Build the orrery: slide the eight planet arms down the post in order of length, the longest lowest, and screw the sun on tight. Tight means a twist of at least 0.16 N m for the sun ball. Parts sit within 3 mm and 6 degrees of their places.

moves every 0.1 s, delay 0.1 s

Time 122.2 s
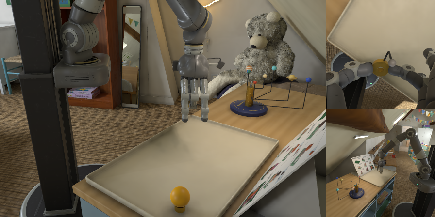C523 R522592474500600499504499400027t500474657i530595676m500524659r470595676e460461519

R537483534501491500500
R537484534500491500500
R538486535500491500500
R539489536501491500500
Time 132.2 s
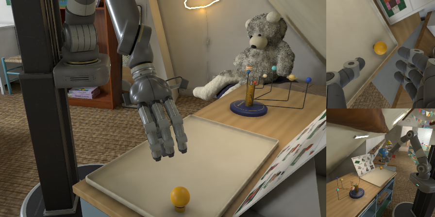C523 R498590396527585455513450414065t500455676i530543678m500543678r470543678e443465490

R510510484516500509500t500506499i500497500m500497500r500497500e518528473
R510510484516500509500t500500501i500499500m500499500r500499500
R510511484516500510500t500499500
R509512486515500509500i500501500m500501500r500501500
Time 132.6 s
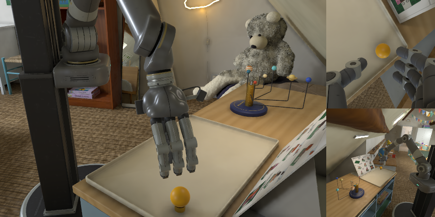C523 R502595389514597478519475405057t500459675i530540678m500540678r470540678e451478478

R508513487513500508500
R506517490510500506500
R505522495506500503500
R502521498503500501500
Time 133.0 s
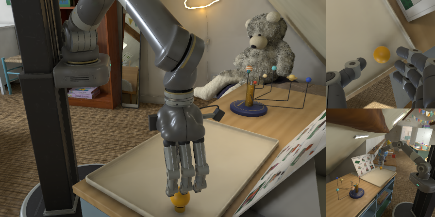C523 R505602384501600498521498402060t500457676i530540678m500540678r470540678e459498466

R501516499
R500513500
R500512500
R500509500
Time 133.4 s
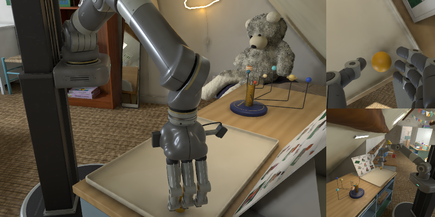C523 R506610383500600501521501402060t500457676i530540678m500540678r470541678e461505463

hold
hold
hold
hold
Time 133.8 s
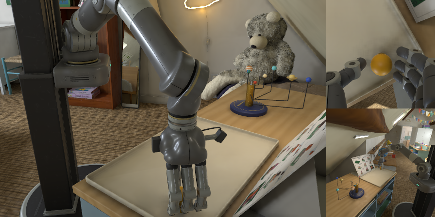C523 R506612383500600500521500402060t500457676i530540678m500540678r470541678e461506463

Rt500505500i500495500m500495500r500495500
Rt500512500i500488500m500488500r500488500
Ri500488500m500488500r500488500
Rt500501500i500499500m500499500r500499500
Rt500503499i500501499m500500499r500502500
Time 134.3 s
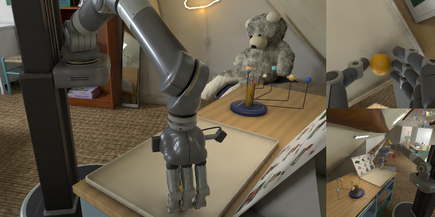C523 R506612383500600500521500402044t500465676i530531678m500532678r470531678e461505463

Rt500508497i500499499m500497498r500500499
R500499500t500512496i500496498m500495498r500496498
R500493500t500510497m500494499r500496499
R501485502t500510498i500495499m500488498r500494499
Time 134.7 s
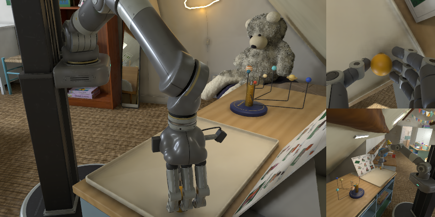C523 R506612383500600500521500402043t500468674i530530677m500535678r470531677e461505463

R504474508
R509468516i500496500m500486497
R515469528t500509498i500497500m500485497r500497500
R520474537m500484497
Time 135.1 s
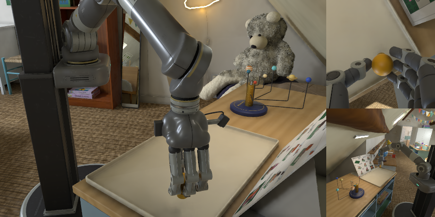C523 R508602387500600500521500402042t500470674i530525676m500536678r470525676e461498467

R524479542t500510498i500498500
R524483543
R523484543
R524484543t500511497i500498500m500483496r500498500
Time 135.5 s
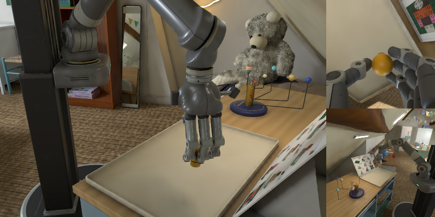C523 R518593405500600500521500402042t500471675i530523676m500535679r470523676e463486478

R525485545
R525485545
R524485544e502486521
R524485543t500509497
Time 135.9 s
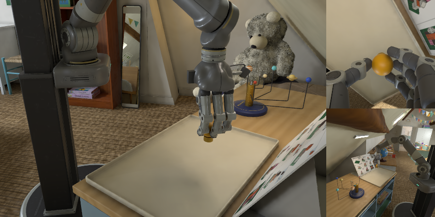C523 R528586424500600500521500402042t500471675i530521676m500535679r470522676e466478490

R525486544t500509498i500501500m500484497r500501500
R525487545
R524488544t500508499i500501501
R524490544t500508498
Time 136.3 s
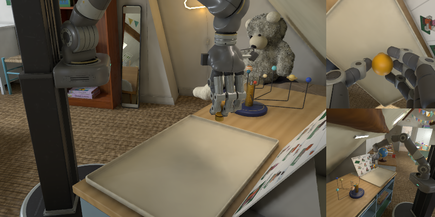C523 R539580444500600500521500402042t500470675i530522676m500535679r470522676e467473500

R525491545t500508498i500501501m500486497
R526492545t500507498i500501500m500488497r500501501
R525493545t500506499r500502501
R525494545t500505499i500502500m500489498
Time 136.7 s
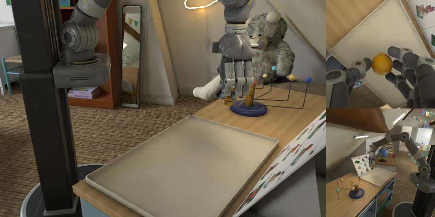C523 R550576464500600500521500402042t500470676i530523677m500535679r470523676e470471509

R525495545
R526497545r500501500
R526499546
R525499546t500505498m500488497r500501500
